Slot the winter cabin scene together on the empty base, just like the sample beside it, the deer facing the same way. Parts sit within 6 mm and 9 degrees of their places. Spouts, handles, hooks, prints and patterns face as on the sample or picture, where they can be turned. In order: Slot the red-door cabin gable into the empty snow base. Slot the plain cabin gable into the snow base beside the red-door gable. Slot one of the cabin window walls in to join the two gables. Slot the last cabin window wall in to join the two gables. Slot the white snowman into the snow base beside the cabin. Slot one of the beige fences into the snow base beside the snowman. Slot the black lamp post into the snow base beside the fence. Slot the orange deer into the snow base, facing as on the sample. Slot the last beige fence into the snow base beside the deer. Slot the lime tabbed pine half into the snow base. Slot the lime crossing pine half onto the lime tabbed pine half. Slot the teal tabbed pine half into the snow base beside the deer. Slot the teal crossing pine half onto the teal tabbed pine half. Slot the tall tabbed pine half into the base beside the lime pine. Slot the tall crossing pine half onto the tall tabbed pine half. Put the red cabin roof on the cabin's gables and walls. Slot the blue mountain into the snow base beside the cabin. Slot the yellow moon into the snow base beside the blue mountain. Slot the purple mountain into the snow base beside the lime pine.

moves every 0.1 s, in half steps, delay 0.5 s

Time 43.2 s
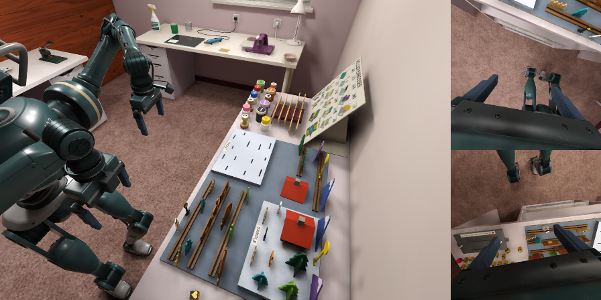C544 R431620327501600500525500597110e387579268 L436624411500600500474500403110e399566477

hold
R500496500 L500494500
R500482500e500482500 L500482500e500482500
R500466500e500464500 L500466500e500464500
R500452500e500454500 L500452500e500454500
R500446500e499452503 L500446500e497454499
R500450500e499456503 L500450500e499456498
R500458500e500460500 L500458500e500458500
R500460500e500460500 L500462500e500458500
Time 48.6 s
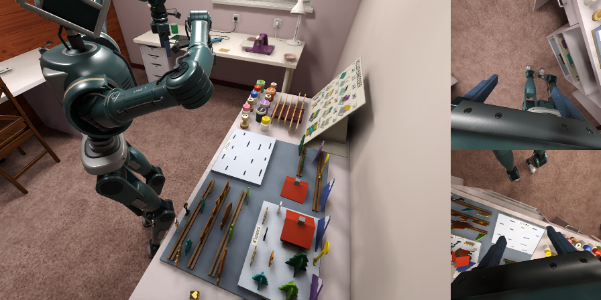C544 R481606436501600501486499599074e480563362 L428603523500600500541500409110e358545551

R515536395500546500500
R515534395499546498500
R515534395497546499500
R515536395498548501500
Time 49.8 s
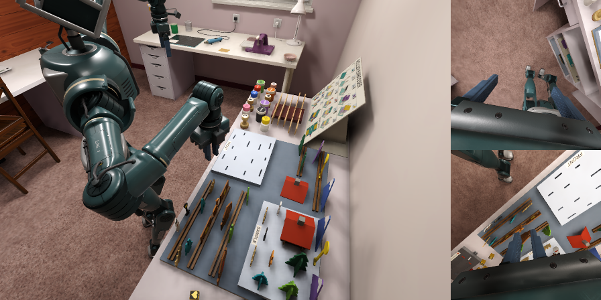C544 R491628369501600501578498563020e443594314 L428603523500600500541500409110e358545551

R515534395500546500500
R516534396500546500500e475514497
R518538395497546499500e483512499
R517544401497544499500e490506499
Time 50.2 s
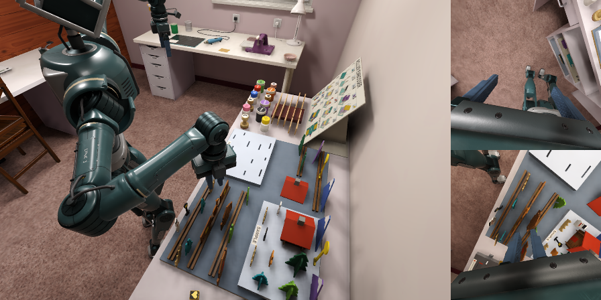C544 R494636347501600501594499533020e431601311 L428603523500600500541500409110e358545551

R513552410500540500500e493506500
R511558423500534500500
R510552452499522498500
R505542478499510498500
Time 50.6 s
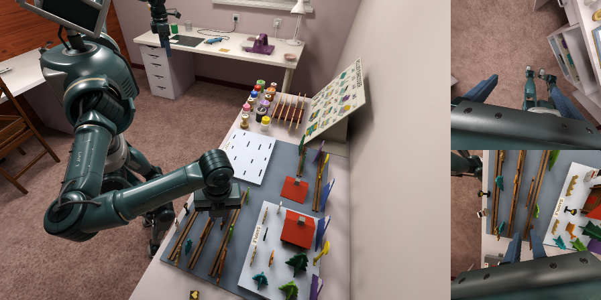C544 R497644324501600501600499500020e425604310 L428603523500600500541500409110e358545551

R501524495
hold
hold
hold
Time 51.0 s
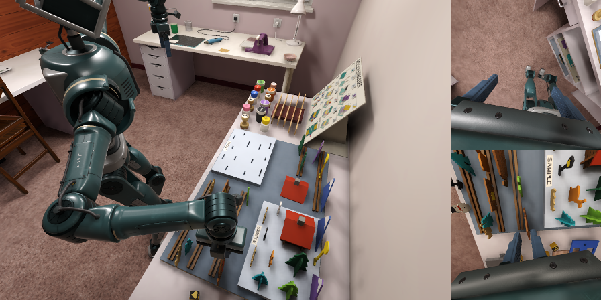C544 R499655308501600501597500475020e424605310 L428603523500600500541500409110e358545551

hold
R499506505
R496514509
R495528508498500501500
R498538504
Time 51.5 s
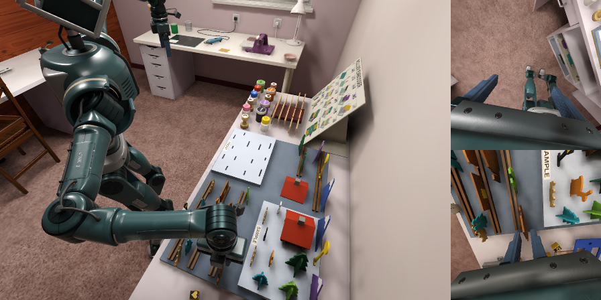C544 R500658308501600501597499474020e424605310 L428603523500600500541500409110e358545551

R501534502e501506502
R500524500
hold
R499504498
hold
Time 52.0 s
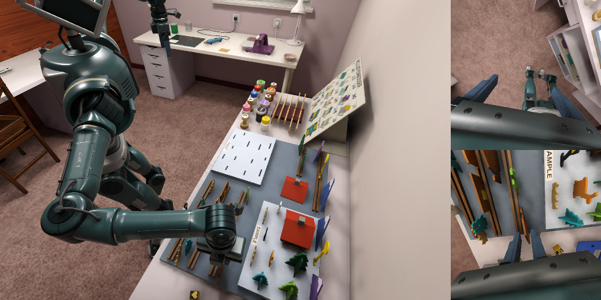C544 R499662309501600500597499474020e424605310 L428603523500600500541500409110e358545551

R500500500500500500480
hold
hold
hold
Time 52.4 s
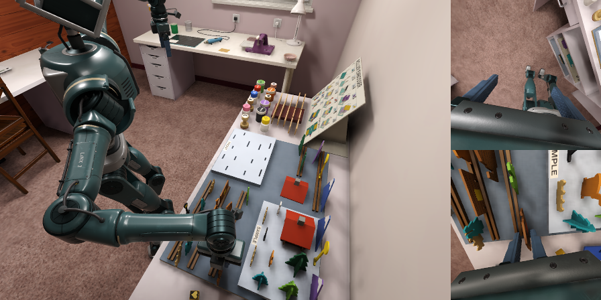C544 R499667309501600500597499474020e424605310 L428603523500600500541500409110e358545551

hold
hold
hold
hold
R500478500
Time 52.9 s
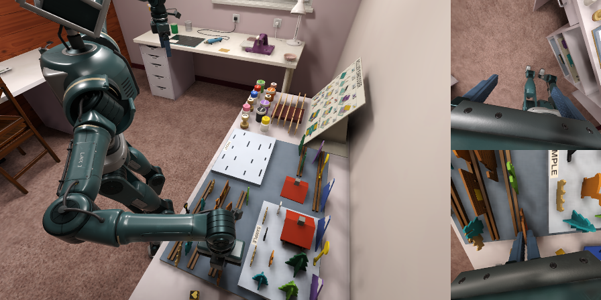C544 R499667309501600500597499474003e424605310 L428603523500600500541500409110e358545551

R500452500
R501426502
R501412506e507498500
R507416526
R511434549500502500500
R516456579
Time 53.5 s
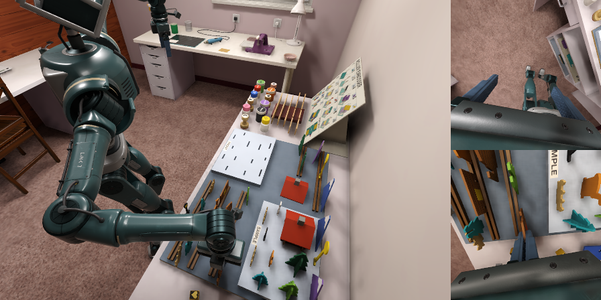C544 R499664309501600500597499474003e423605310 L429603523500600500541500409110e358545551

R519476601500502500500
R524492612501502502500
R524502612
R522506613502502499500
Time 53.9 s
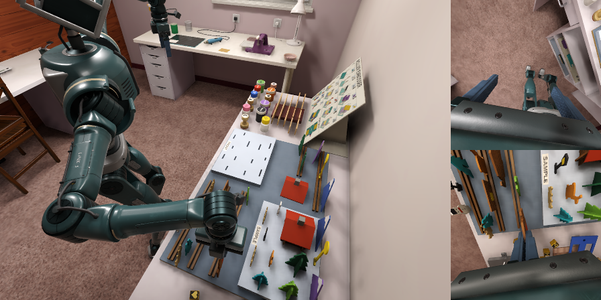C544 R500647313501600500597499474003e426604310 L428603523500600500541500409110e358545551

R522508613502504499500
R522506613
R522506613500502500500
R524506612500502500500
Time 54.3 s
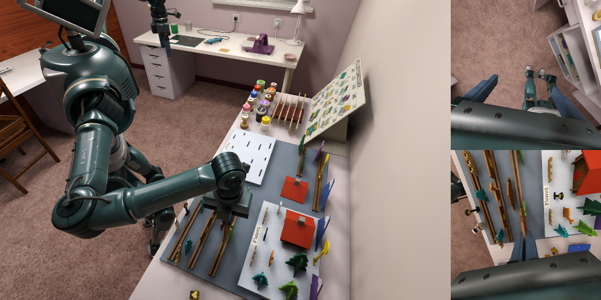C544 R504642334501600500596499473003e435598312 L428603523500600500541500409110e358545551

R522506613502504499500e574460548 Le500498500
R524506612
R523504610502502499500
R522508613500502500500
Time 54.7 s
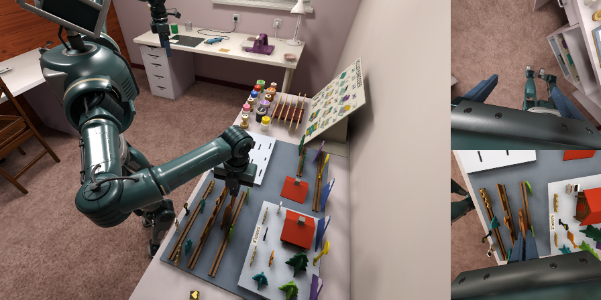C544 R509643358501600500596499471003e448592317 L428603523500600500541500409110e358545551

R524506612
R524506612502502499500e561474585
R523506610502504499500
R524504612
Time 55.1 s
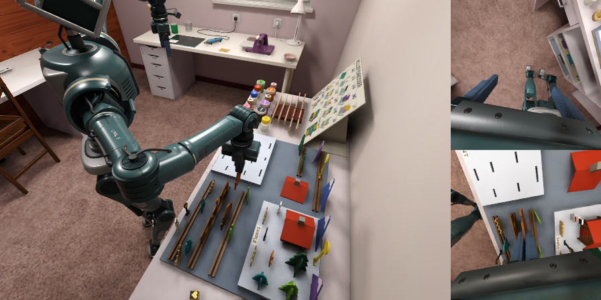C544 R514645382501600500595499469003e464584329 L428603523500600500541500409110e358545551

R522506613500502500500
R524512612500502500500
R522520609502502499500
R519532596502502499500
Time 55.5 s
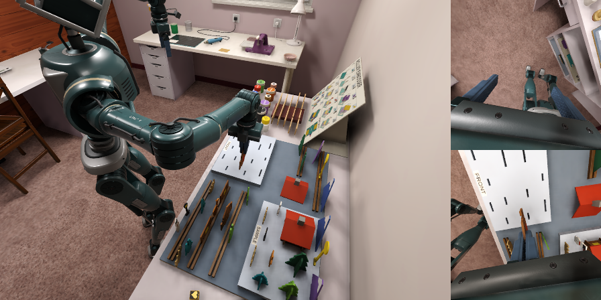C544 R519646405501600500594499467003e478579347 L428603523500600500541500409110e358545551

R516542579
R510542548
R505536520
R502520503
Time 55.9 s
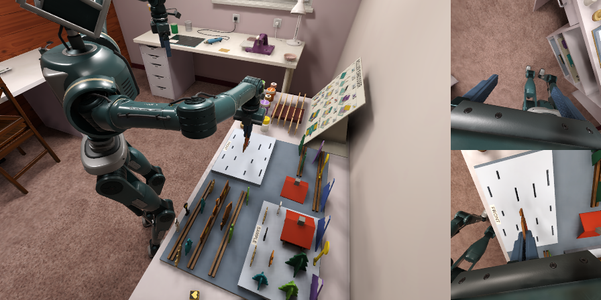C544 R524648429500600500594500465003e486580369 L428603523500600500541500409110e358545551

hold
hold
hold
hold
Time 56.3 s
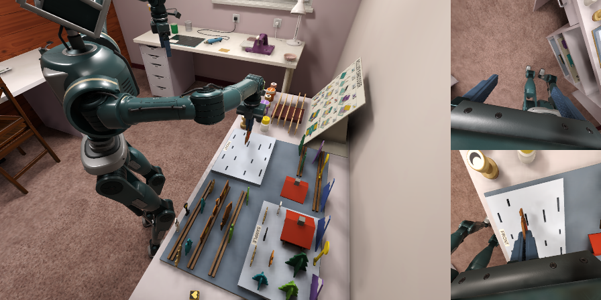C544 R526656444500600500594500465003e489585381 L429603523500600500541500409110e358545551

hold
hold
R501500497
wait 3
R502504496500502500500
R504506495
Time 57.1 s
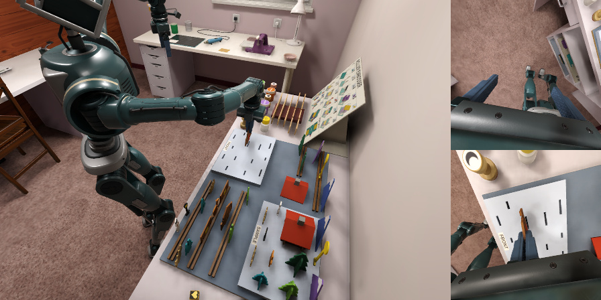C544 R526658444501600500594499465003e489585381 L428603523500600500541500409110e358545551

R504508495500502500500
R501508497
R500512500
R500518500
R500522500
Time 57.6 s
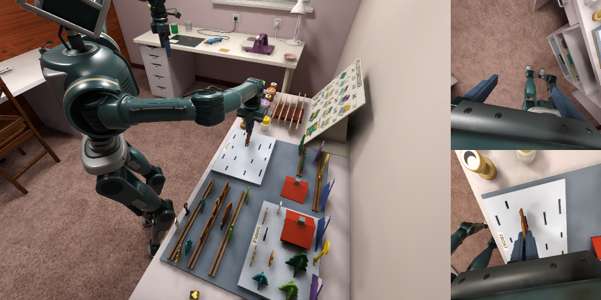C544 R527658443501600500593499464003e489585381 L428603523500600500541500409110e358545551

R500522500
R500530500
R501530497
R499520498
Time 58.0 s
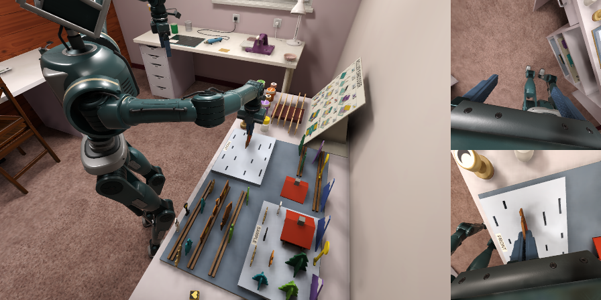C544 R527661443501600500593499463003e489587381 L428603523500600500541500409110e358545551

hold
hold
R499512498
R500504500500500500516
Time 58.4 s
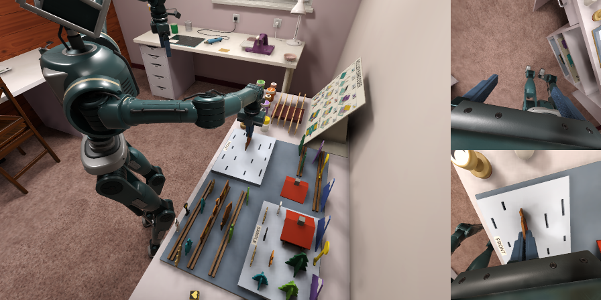C544 R527664443501600501593500463003e489588381 L428603523500600500541500409110e358545551

R500502500
hold
hold
hold
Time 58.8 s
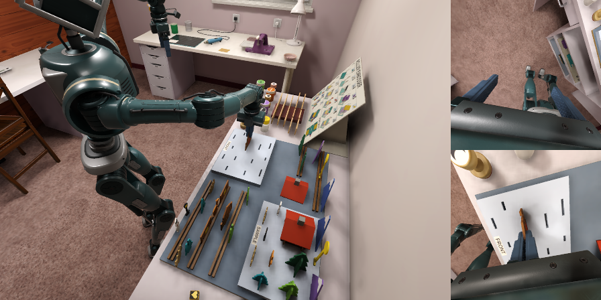C544 R527664443501600500593499463003e489588381 L428603523500600500541500409110e358545551

hold
R500480500e500484500
R501458497e499470498
R497446488e497468483
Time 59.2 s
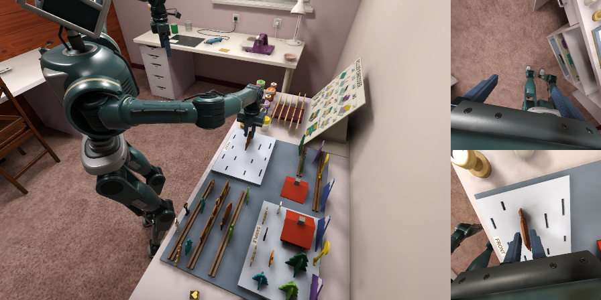C544 R527664443501600500593499463019e489588381 L428603523500600500541500409110e358545551

R492448472
R485458441
R477476416498502501500
R474492399
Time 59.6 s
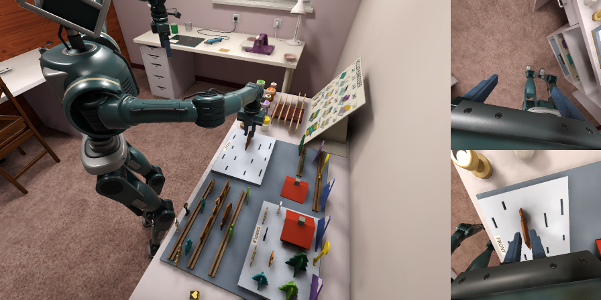C544 R527660443501600501593499463019e489585381 L429603523500600500541500409110e358544551

R471502396
R471508396500500500500
R471506396
R471506396500502500500
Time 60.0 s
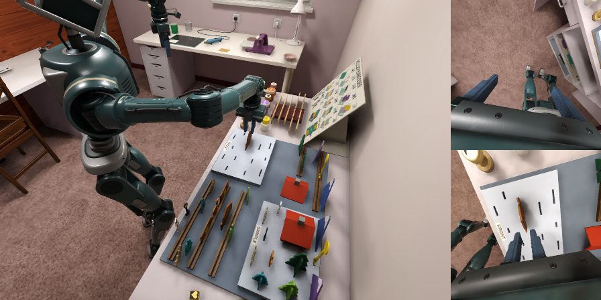C544 R524651432501600500593499463019e486580368 L428603523500600500541500409110e358545551

R471506396
R471508396
R471506396
R471506396
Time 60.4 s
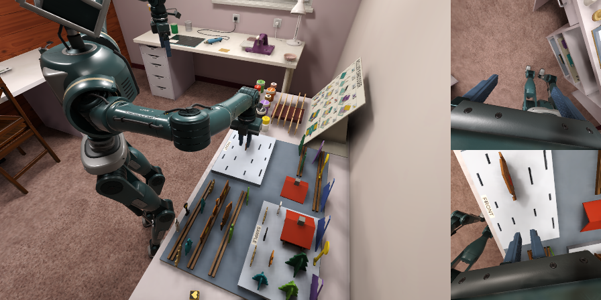C544 R518652409502600500593499463019e478581347 L428603523500600500541500409110e358545551

R471506396501502502500
R471506396
R471506396498502501500
R474506399
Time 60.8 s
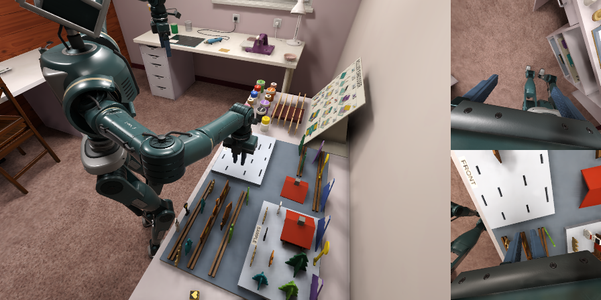C544 R512653387502600501592498462019e465586329 L428603523500600500541500409110e358545551

R477506409e428536471
R483510433e448530480
R489514460
R496510482
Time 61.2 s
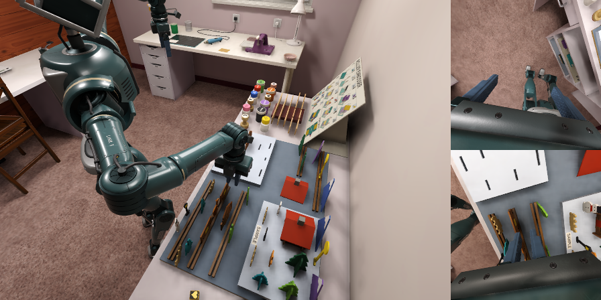C544 R506655365501600501592499461019e448593317 L428603523500600500541500409110e358545551

hold
hold
R500500500
hold
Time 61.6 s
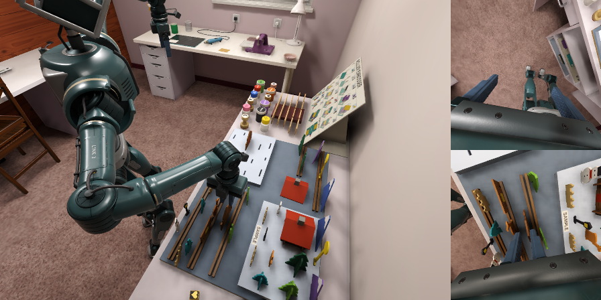C544 R502657350501600501592499461019e436598312 L428603523500600500541500409110e358545551

hold
R502512499
R502524496500498500500
R501534497
R500536500
R500530500
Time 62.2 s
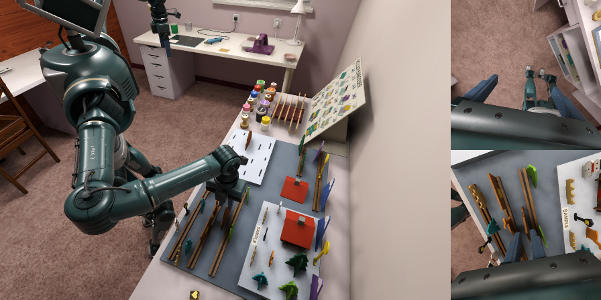C544 R502657350501600500592499461019e436598312 L428603523500600500541500409110e358545551

R500520500
R500510500
hold
hold
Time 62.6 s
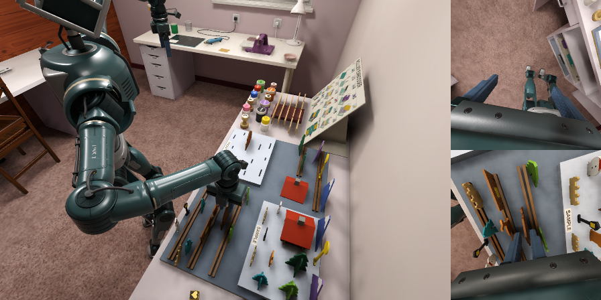C544 R502664349501600500592499461019e437598312 L428603523500600500541500409110e358545551

R500500500501500502481
hold
R500500500500500500500
hold
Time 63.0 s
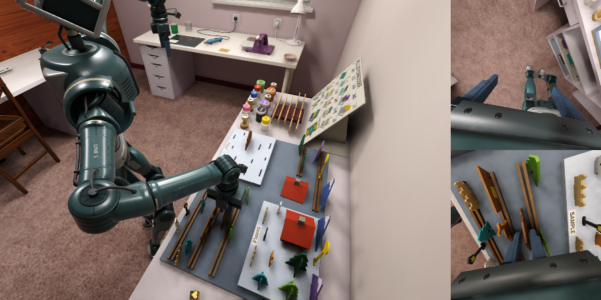C544 R502666349501600500592499461019e437597312 L428603523500600500541500409110e358545551

hold
hold
hold
hold
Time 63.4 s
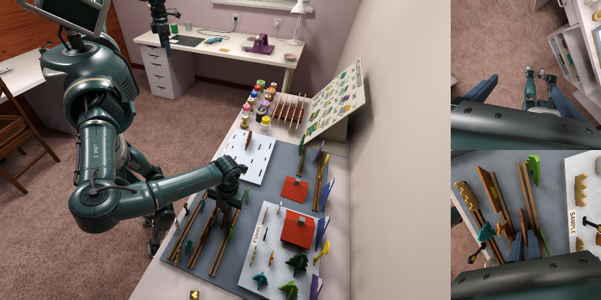C544 R502666349501600501592500461004e438597312 L428603523500600500541500409110e358545551

R500478500
R500454500
R501428502
R503414505
R511418522
R519434542
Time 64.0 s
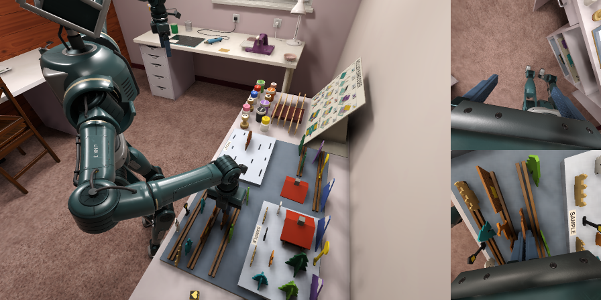C544 R502665349501600500592499461003e437597312 L428603523500600500541500409110e358545551

R530458568
R538478589
R543494601
R544502602502498499500e580458554
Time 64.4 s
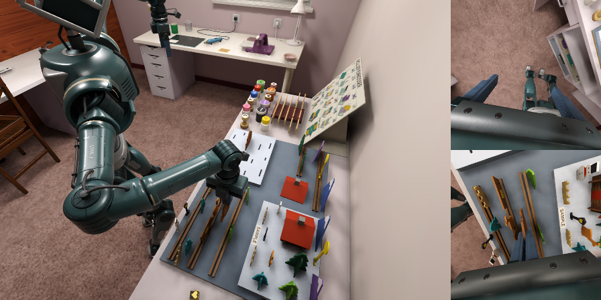C544 R503649351501600501592499461003e438597312 L428603523500600500541500409110e358545551

R544508602
R545508601
R543512601
R544510602
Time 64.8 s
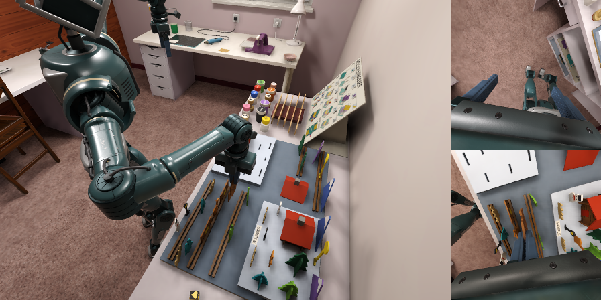C544 R510642368501600500592500461003e453590320 L428603523500600500541500409110e358545551

R544508602502498499500e563482588
R544508602e556484592
R545510601
R544512599
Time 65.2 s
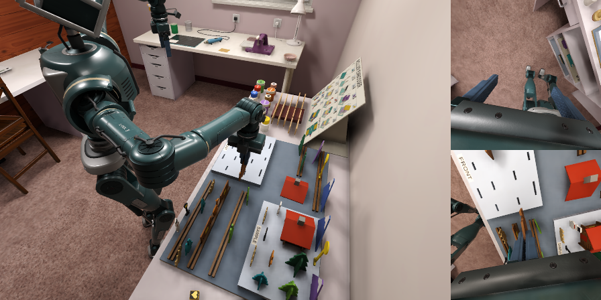C544 R519644390501600501593500462003e469583334 L428603523500600500541500409110e358544551

R543516601
R542522599500498500500
R537536588
R530546568
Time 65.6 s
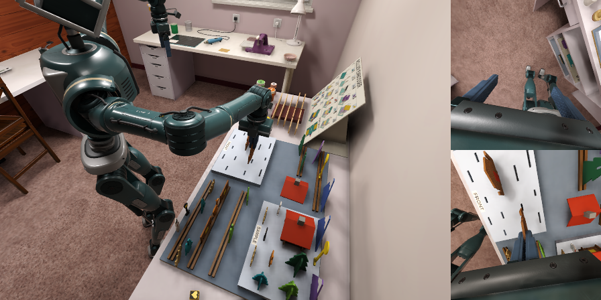C544 R529646411501600501593500463003e481580354 L428603523500600500541500409110e358544551

R520544540501500497500
R508534516
R502520503
hold
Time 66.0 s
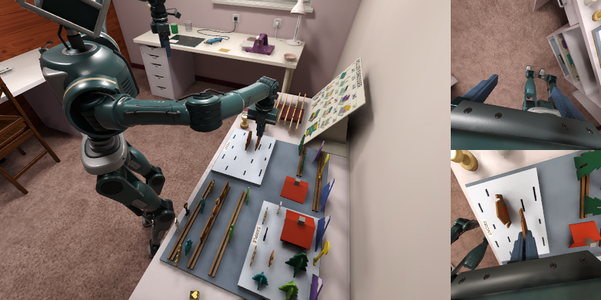C544 R537651432500600501593501464003e488584376 L428603523500600500541500409110e358544551

hold
hold
hold
R500510500
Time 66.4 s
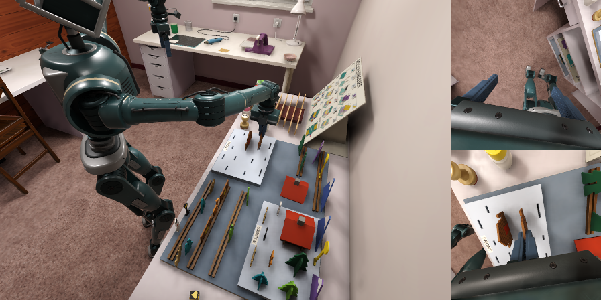C544 R540658438501600501593500464003e489588384 L428603523500600500541500409110e358544551

R500520500500498500500
R500526500
R500526500
R500530500
R502538499
R501522497
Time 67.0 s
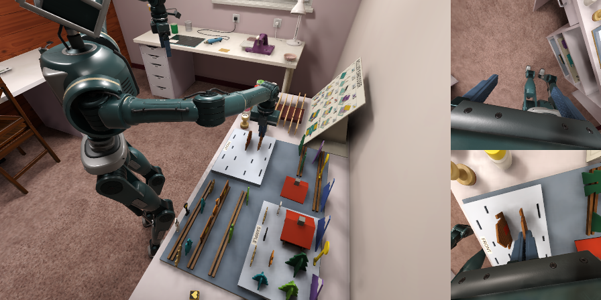C544 R540660438501600501593500464003e489589384 L428603523500600500541500409110e358545551

hold
hold
hold
R501512497
